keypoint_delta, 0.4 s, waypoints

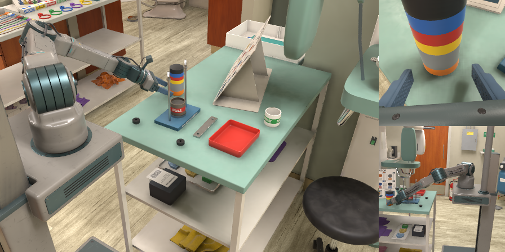R -92 789 1422, 80 56 24, 29 -1 -96, 82. Base. Camera 820, 0 57 82, 100 0 0

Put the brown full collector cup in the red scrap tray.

R470468491518523443461524446 B500500500
